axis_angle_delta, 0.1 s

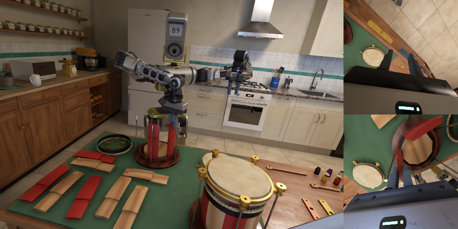R 490 -143 211, 0 0 -100, -75 -66 0, 12. L 360 271 337, 0 0 -100, 0 100 0, 41. Base. Camera 1233 -433 572, -87 33 -36, 32 94 8

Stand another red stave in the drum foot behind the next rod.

right position: 0.0 0.0 0.0; gripper: 2.3
left position: 0.0 0.0 0.0; rotation: -0.44 -0.90 -0.07 0.1
base: 0.0 0.0 0.0
